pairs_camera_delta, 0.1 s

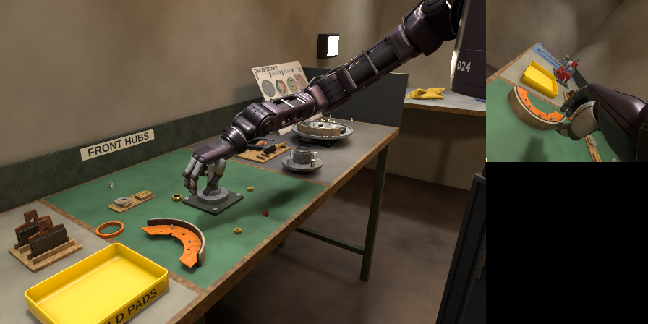R -90 59 725, -31 94 14, -78 -17 -60, 18, tips 13 24 104, 19 55 106, 5 55 105, -8 34 55, -18 33 51. Base. Camera 412, 0 -93 -36

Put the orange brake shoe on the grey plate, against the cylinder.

position x=+2 y=+34 z=-16 rotation rx=+3.5 ry=-2.1 rz=-5.7 grip=+1 thumb thumb_x=+0 thumb_y=-1 thumb_z=+0 middle middle_x=+0 middle_y=+0 middle_z=+0 ring ring_x=+0 ring_y=+0 ring_z=+0 little little_x=+1 little_y=+0 little_z=-1 | base forward=+0 left=+0 turn_left=+0.0
